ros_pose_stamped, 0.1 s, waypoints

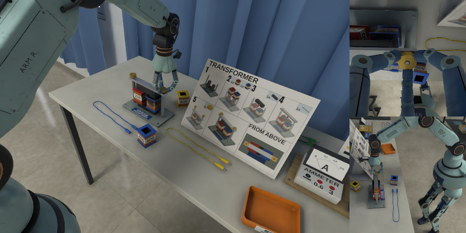R 579 -107 962, 0 1 -100, -72 -69 -1, 23, tips 0 -20 145, 16 10 145, -18 10 145. Base. Camera -102 -390 1423, 73 24 -63, 36 -93 5
pose: {position: {x: 0.5791, y: -0.1069, z: 0.9621}, orientation: {x: -0.919, y: 0.394, z: 0.000, w: 0.004}}
gripper: {position: 0.0233}
thumb: {thumb_x: 0.0000, thumb_y: -0.0199, thumb_z: 0.1454}
index: {index_x: 0.0163, index_y: 0.0095, index_z: 0.1449}
middle: {middle_x: -0.0175, middle_y: 0.0101, middle_z: 0.1449}
base: {forward: 0.0000, left: 0.0000, turn_left: 0.000}

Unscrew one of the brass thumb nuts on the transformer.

pose: {position: {x: 0.5780, y: -0.1069, z: 0.9633}, orientation: {x: -0.999, y: 0.051, z: -0.002, w: 0.003}}
gripper: {position: 0.0089}
thumb: {thumb_x: 0.0000, thumb_y: -0.0026, thumb_z: 0.1372}
index: {index_x: -0.0033, index_y: -0.0020, index_z: 0.1329}
middle: {middle_x: 0.0030, middle_y: -0.0014, middle_z: 0.1327}
base: {forward: -0.0006, left: 0.0000, turn_left: 0.000}
